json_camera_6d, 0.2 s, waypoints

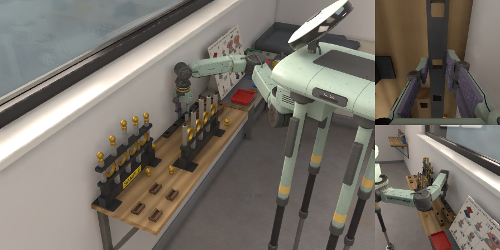R -23 -43 1957, -1 84 54, -89 -26 39, 27. Base. Camera 1096, 0 -84 -55
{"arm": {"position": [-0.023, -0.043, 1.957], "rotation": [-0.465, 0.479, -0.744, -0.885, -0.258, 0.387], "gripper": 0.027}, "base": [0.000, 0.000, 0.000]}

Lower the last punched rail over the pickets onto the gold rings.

{"arm": {"position": [0.007, -0.087, 1.872], "rotation": [-0.466, 0.480, -0.743, -0.885, -0.261, 0.386], "gripper": 0.000}, "base": [0.000, 0.000, 0.000]}
